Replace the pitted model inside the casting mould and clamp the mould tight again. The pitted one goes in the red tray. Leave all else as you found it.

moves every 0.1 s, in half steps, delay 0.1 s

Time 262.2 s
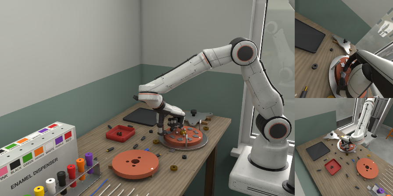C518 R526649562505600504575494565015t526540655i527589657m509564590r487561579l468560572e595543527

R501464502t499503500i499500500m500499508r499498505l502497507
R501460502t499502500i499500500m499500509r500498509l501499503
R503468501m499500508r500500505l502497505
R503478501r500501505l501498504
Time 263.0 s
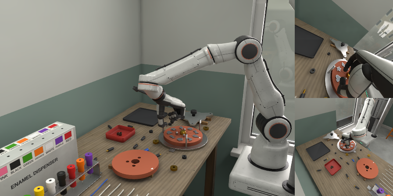C518 R526639562505600504575494565011t525543655i525590657m509562605r486558592l470555584e597542527

hold
Rr500499501
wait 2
R502476499t500495499i499505499
R501454497t499489499i498511499
R488458488499492503500t496485508i496515508
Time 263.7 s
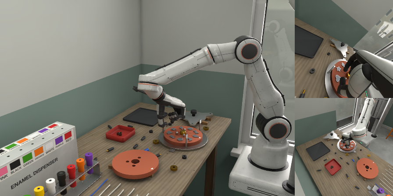C518 R526636562505600504575494565015t525541655i525593657m509562605r486557594l469556585e599541526

R473478474498484501500t495485516i497517519
R456492456500474500500t498487520i498508517
R443498446498466501500t500492513i500502509
R438502437498462501500i500501503
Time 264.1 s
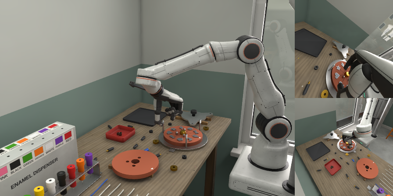C518 R518632555504600504565494576043t521522673i521610675m508562606r486557594l469556585e597542523

R436502438498460504500
R436504438498460504500t500498500
R437504440498460504500t500500499
R436506438498460504500
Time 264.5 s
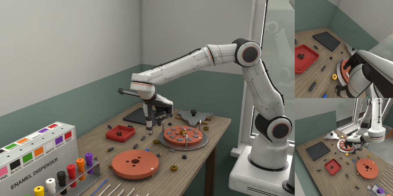C518 R504633542503600504540495591046t521520676i521612677m508562606r486557594l469556585e592545518

R437506440495462503500
R435506436495460503500
R433506437498460504500
R436508438498460504500
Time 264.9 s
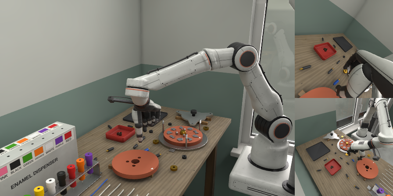C518 R489634528502600503512497599045t521521675i521612677m508562606r486557594l469556585e587548513

R436508438495460503500
R437508440495462503500
R435506441497462502500
R446506451497466502500
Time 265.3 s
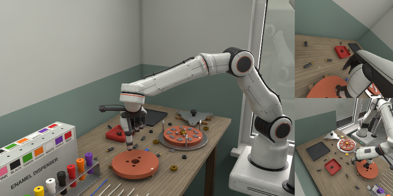C518 R475637514501600501483499599045t521521675i521612677m508562606r486557594l469556585e581553509

R459504462496474505500
R478502478498486504500
hold
hold
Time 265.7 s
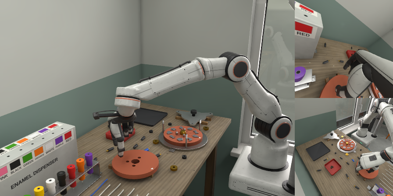C518 R467638507501600501468499595045t521521675i521612677m508562606r486557594l469556585e579555507

hold
hold
B499500500
B490500500
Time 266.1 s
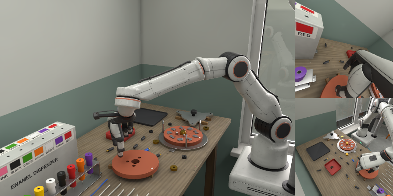C518 R467638507500600501468500595045t521521675i521612677m508562606r486557594l469556585e580554507

B475500499
B461500499
B457500499
B463500499
